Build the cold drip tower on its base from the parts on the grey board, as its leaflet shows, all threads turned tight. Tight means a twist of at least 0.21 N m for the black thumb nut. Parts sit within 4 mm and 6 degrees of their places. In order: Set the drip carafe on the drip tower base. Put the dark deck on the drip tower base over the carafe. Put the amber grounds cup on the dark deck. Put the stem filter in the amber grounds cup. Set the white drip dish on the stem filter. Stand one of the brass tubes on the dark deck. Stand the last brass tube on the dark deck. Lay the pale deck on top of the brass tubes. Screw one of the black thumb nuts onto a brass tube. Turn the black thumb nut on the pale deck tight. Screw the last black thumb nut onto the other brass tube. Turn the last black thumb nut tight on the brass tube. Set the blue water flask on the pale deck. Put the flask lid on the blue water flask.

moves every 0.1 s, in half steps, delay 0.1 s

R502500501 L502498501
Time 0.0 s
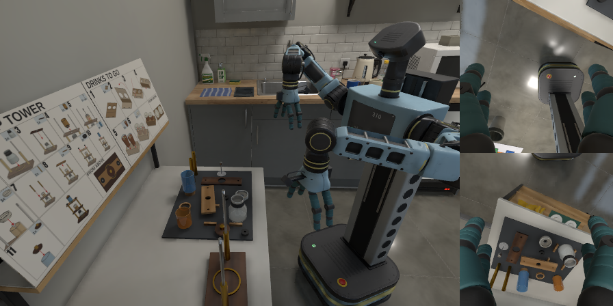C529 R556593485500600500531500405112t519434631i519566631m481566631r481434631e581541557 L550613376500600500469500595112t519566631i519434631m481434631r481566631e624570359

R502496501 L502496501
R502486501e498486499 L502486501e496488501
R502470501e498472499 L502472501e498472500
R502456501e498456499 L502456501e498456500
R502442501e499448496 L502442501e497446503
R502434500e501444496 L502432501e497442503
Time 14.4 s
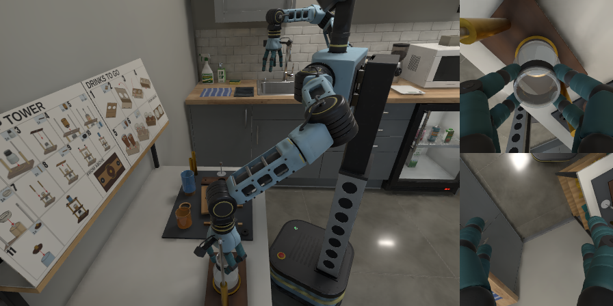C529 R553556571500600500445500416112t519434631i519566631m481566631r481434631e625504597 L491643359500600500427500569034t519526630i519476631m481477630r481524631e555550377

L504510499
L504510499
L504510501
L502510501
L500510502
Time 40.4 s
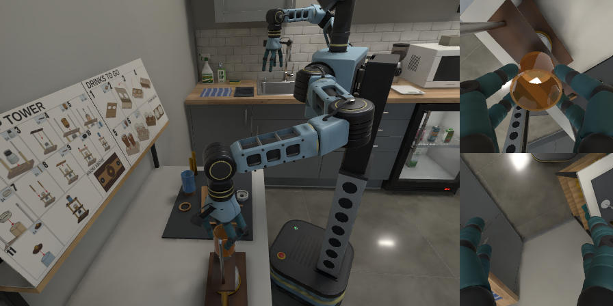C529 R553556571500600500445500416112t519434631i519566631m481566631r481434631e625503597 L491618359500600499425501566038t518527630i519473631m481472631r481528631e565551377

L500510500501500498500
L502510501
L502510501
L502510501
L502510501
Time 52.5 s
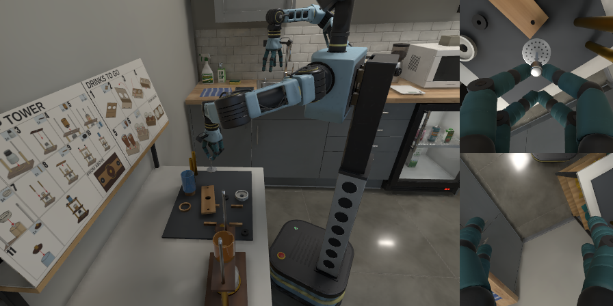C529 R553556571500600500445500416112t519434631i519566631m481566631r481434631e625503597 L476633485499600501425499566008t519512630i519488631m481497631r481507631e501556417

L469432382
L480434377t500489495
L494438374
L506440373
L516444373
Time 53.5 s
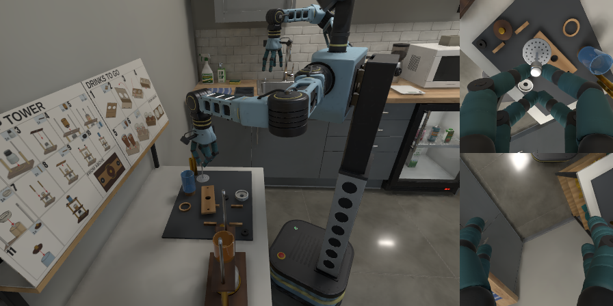C529 R553556571500600500445500416112t519434631i519566631m481566631r481434631e625503597 L475607432499600501425499566007t519511630i519488631m481497630r481507631e532547384

L525448373
L524448371
L524448371
L524446371e559504488
L525446373
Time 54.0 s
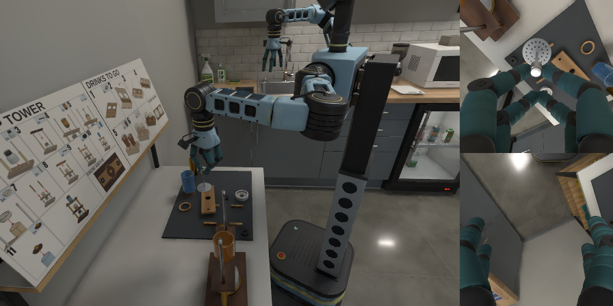C529 R553556571500600500445500416112t519434631i519566631m481566631r481434631e625503597 L479596405499600501425499566007t519511630i519488631m481497630r481507631e550547378

L526450372
L530460369
L536476370
L548508377e549506496
L556536392
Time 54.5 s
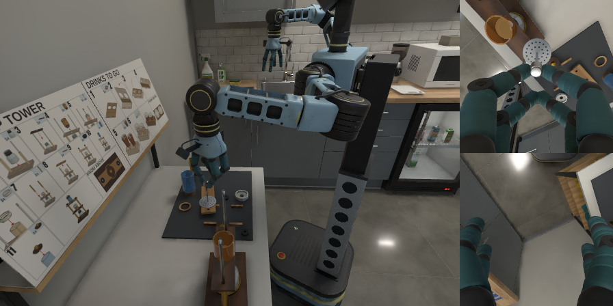C529 R553556571500600500445500416112t519434631i519566631m481566631r481434631e625503597 L485588377500600501425499566007t519511630i519488631m481497630r481507631e560546377

L554556417
L545560440
L529550466
L515534484
hold
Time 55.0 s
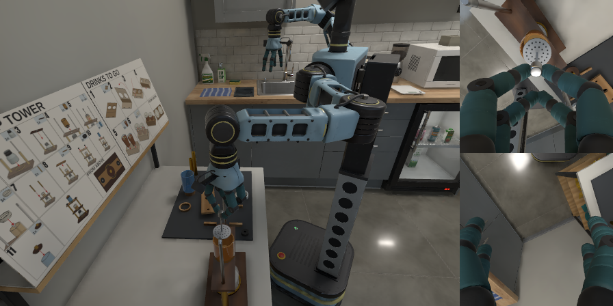C529 R553556570500600500445500416112t519434631i519566631m481566631r481434631e625503597 L494599363500600500425500566007t519511630i519488631m481497630r481507631e569548377

L504506499
hold
hold
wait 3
L503496503
hold
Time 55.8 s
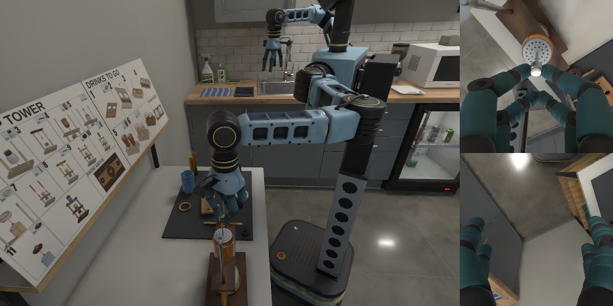C529 R553556571500600500445500416112t519434631i519566631m481566631r481434631e625503597 L494601362500600500425500566007t519511630i519488631m481497630r481507631e570549377

hold
hold
hold
L502502501
L503506503498500500500
L501510504496500499500
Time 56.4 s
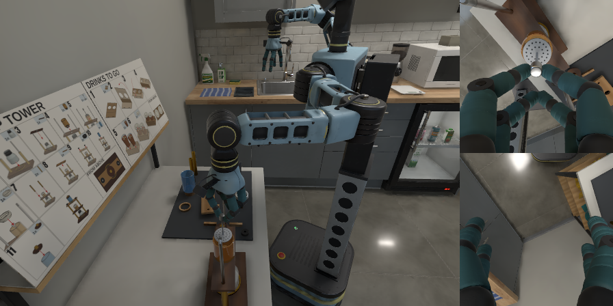C529 R553556570500600500445500416112t519434631i519566631m481566631r481434631e625503597 L494601362500600500425500566007t519511630i519488631m481497630r481507631e570549377

L503510503496500499500
L502512501
L502512501498500500500e500508500
L502512501e500508500
L502512501e500506500
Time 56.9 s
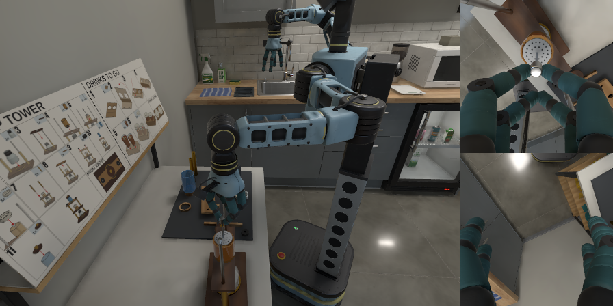C529 R553556571500600500445500416112t519434631i519566631m481566631r481434631e625503597 L494604363500600498425502566007t519511630i519488631m481497630r481507631e569549377

Re500498500 L502510501e500506500
L502512501
L502512501
L504512501
L502512500
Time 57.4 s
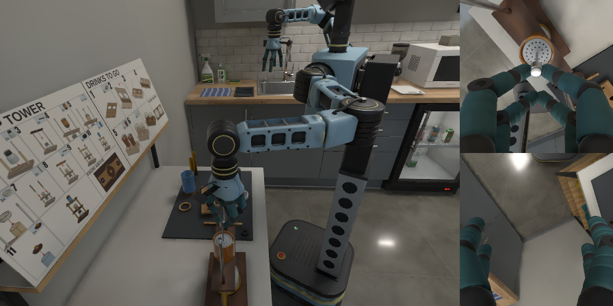C529 R553556571500600500445500416112t519434631i519566631m481566631r481434631e625503597 L494607363500600497425502566007t519511630i519488631m481497630r481507631e569550377

L502512501
L502512501
L504512501
L504510501
L502512501
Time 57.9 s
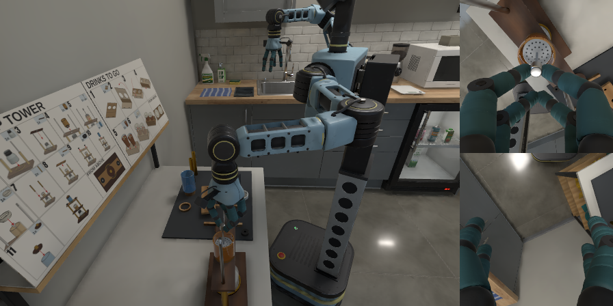C529 R553556571500600500445500416112t519434631i519566631m481566631r481434631e625503597 L494610363500600497425502566007t519511630i519488631m481497630r481507631e569551377

L502512501
L502512500
L502510500
L502512501
L502512501
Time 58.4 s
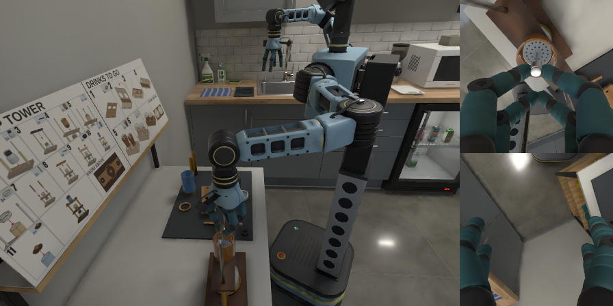C529 R553556570500600500445500416112t519434631i519566631m481566631r481434631e625503597 L494613363500600497425502566007t519511630i519488631m481497630r481507631e569551377

L504512501
L504512499
L502512501
L502512501
L502512501
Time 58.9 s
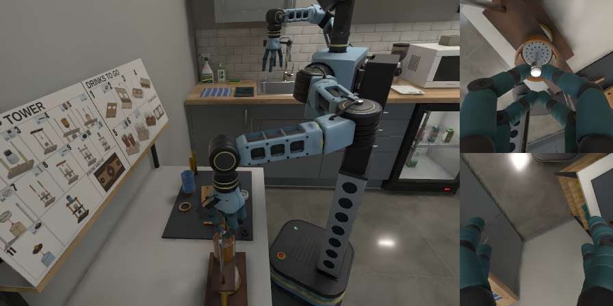C529 R553556571500600500445500416112t519434631i519566631m481566631r481434631e625503597 L494616363500600497425502566007t519511630i519488631m481497630r481507631e569551377

L502510501
L502510501
Le498510500
hold
hold
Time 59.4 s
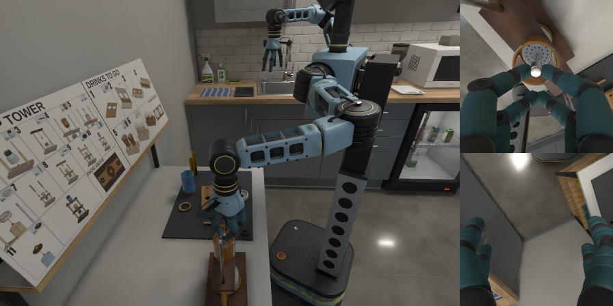C529 R553556571500600500445500416112t519434631i519566631m481566631r481434631e625503597 L494618363500600497425502566007t519511630i519488631m481497630r481507631e569552377

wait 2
Lt500495499i500510496m500509496r500490496
Lt500500501i500501500m500499500r500499500
Lt500502500i500498500m500498500r500502500
Lt500504500i500496500m500496500r500504500
Lt500511500i500489500m500485500r500513500
Lt500525500i500476500m500472500r500524500
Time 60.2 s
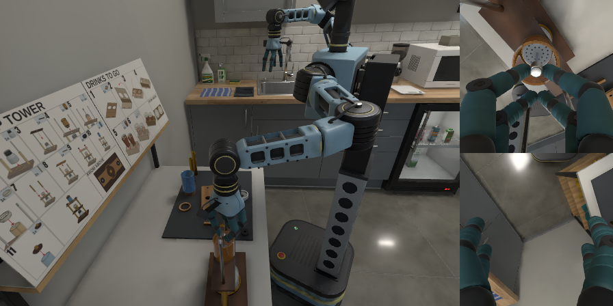C529 R553556571500600500445500416112t519434631i519566631m481566631r481434631e625503597 L494618363500600497425502566012t519514631i519486631m481494631r481510631e569553377

Lt500523500m500470500r500526500
Lt500519500i500481500r500520500
hold
Lt500502500i500496500
Lt500499500
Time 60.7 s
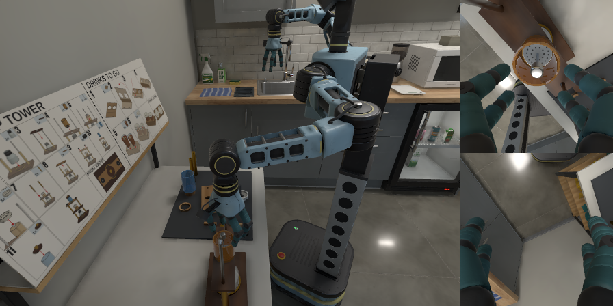C529 R553556571500600500445500416112t519434631i519566631m481566631r481434631e625503597 L494619363500600497425502566061t519539631i519462631m481464631r481536631e569553377

hold
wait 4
L502484501
L499460504
L483434516
L459418535
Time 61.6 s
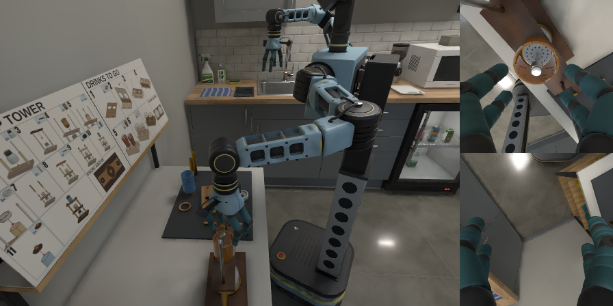C529 R553556570500600500445500416112t519434631i519566631m481566631r481434631e625503597 L494616363500600497425502566061t519539631i519461631m481462631r481538631e569552377

L433422553e438490499
L410440569e410494501
L403464583e403496507
L408488596e408498512
L434510609
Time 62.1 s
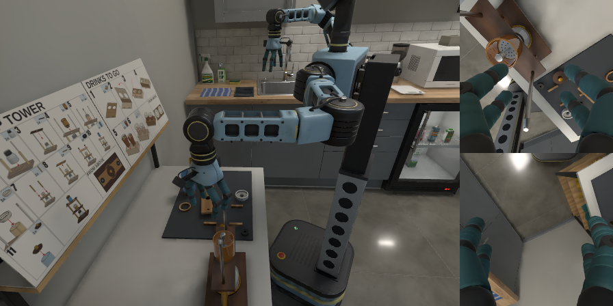C529 R553556571500600500445500416112t519434631i519566631m481566631r481434631e625503597 L480602374500600497425502566061t519539631i519461631m481462631r481538631e556549377

L468534615502500501500
L507554614
L537568608
L552576605e512502497
L560580601e510504498
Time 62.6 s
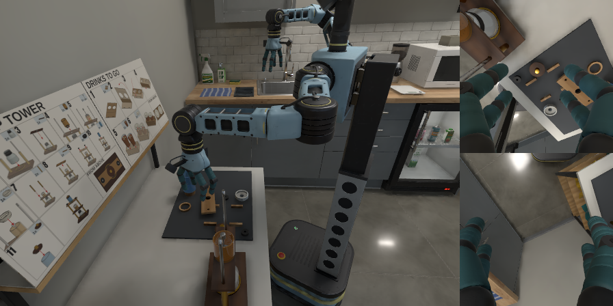C529 R553556571500600500445500416112t519434631i519566631m481566631r481434631e625503597 L472610397500600497425502566061t519539631i519461631m481462631r481538631e546549379

L562580600e502506500
L562580600
L563580600504500499500
L563580600
L563578598
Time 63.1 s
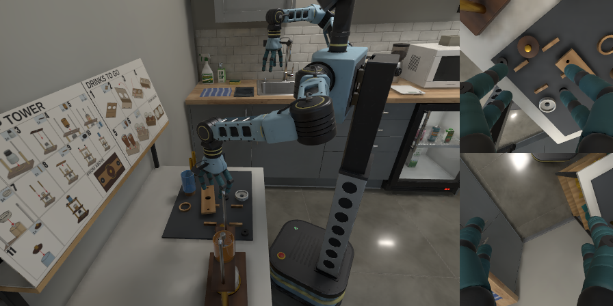C529 R553556571500600500445500416112t519434631i519566631m481566631r481434631e625503597 L484627419500600498425502566061t519539631i519461631m481462631r481538631e545549379

L563578598
L563578598
L563578598
L561578598504500501500
L559576597
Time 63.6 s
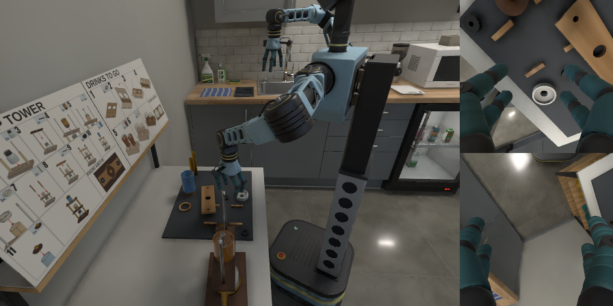C529 R553556571500600500445500416112t519434631i519566631m481566631r481434631e625503597 L497645440500600498425502566061t519539631i519461631m481462631r481538631e530550385

L554568588
L546554569
L532538548
L518520524
hold
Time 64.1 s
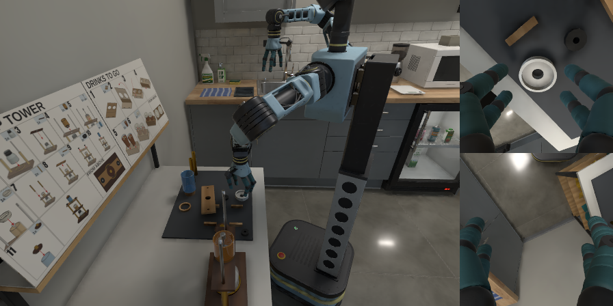C529 R553556571500600500445500416112t519434631i519566631m481566631r481434631e625503597 L506659457500600499425500566061t519539631i519461631m481462631r481538631e514556398

L504500501
hold
hold
hold
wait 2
L500500498
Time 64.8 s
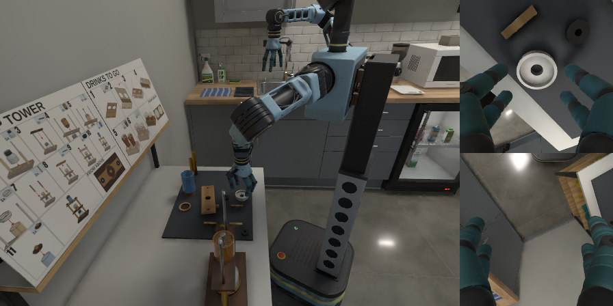C529 R553556571500600500445500416112t519434631i519566631m481566631r481434631e625503597 L507660458500600500425500566061t519539631i519461631m481462631r481538631e513556399

hold
hold
L502498500
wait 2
L502512500
L502528500
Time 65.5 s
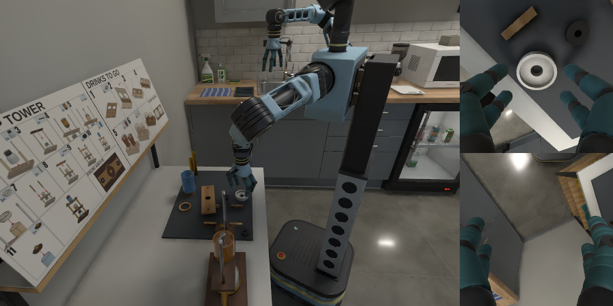C529 R553556571500600500445500416112t519434631i519566631m481566631r481434631e625503597 L507660458500600500425500566061t519539631i519461631m481462631r481538631e513556399

L502538500
L502538500
L502530500
L502522500
hold
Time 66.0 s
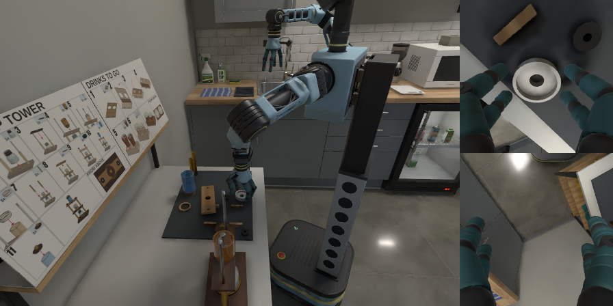C529 R553556571500600500445500416112t519434631i519566631m481566631r481434631e625503597 L507667458500600500425500566061t519539631i519461631m481462631r481538631e510559402

hold
L502500500
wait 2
Lt500488500i500512500m500511500r500489500
Lt500497500i500504500m500505500r500496499
Lt500494500i500510499m500510499r500490499
Lt500495500i500505500m500505500r500495500
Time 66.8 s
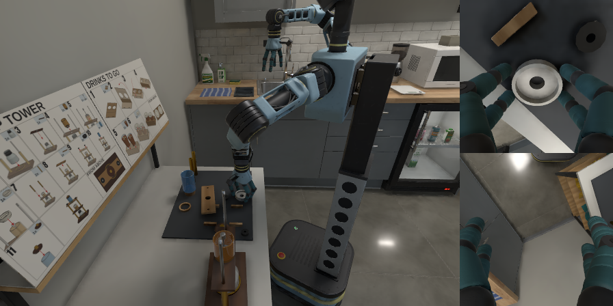C529 R553556571500600500445500416112t519434631i519566631m481566631r481434631e625503597 L507668458500600500425500566049t519532631i519467631m481467631r481533631e510560403

Lt500495500i500505500m500505500r500495500
Lt500499500i500501500m500500501r500499500
Lt500498499i500506499m500506499r500494499
Lt500494499i500511498m500512498r500489498
Lt500491498i500515497m500515496r500486497
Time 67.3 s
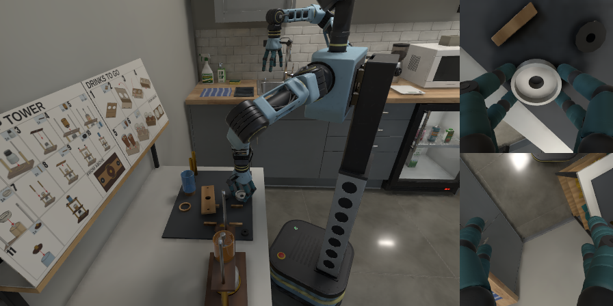C529 R553556571500600500445500416112t519434631i519566631m481566631r481434631e625503597 L507668458500600500425500566044t519530631i519470631m481470631r481529631e510560403

hold
L500492498i500513497
L499476496m500512497
L492456485
L482438469
L468428446
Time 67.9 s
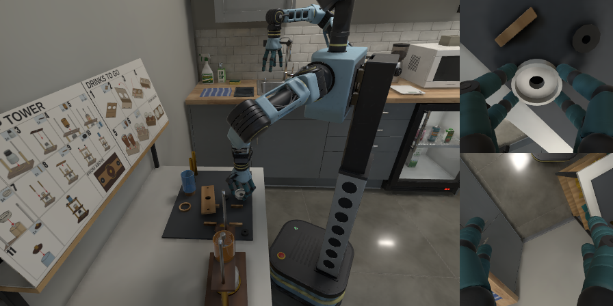C529 R553556571500600500445500416112t519434631i519566631m481566631r481434631e625503597 L507665457500600500425500566042t519529631i519471631m481472631r481529631e511558401

L455424426
L446424414
L440426406
L439428404
L437428404
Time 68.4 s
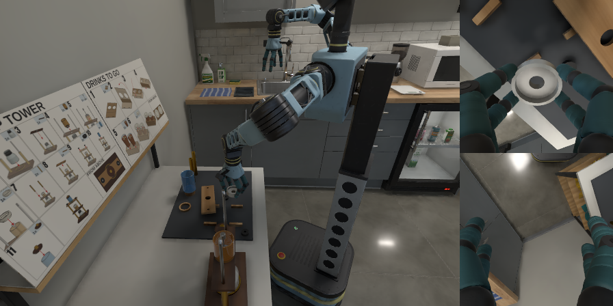C529 R553556571500600500445500416112t519434631i519566631m481566631r481434631e625503597 L497649442500600500425500566042t519529631i519471631m481472631r481529631e527550387

L439428404
L439428404
L439428402e541496484
L439428402e532502488
L439430404498500500500
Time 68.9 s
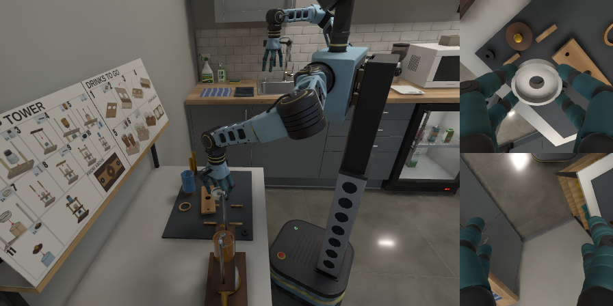C529 R553556571500600500445500416112t519434631i519566631m481566631r481434631e625503597 L483634421500600501425500566042t519529631i519471631m481472631r481529631e540547381

L439430404
L439430404
L439428404
L447428402
L462432396e492506500
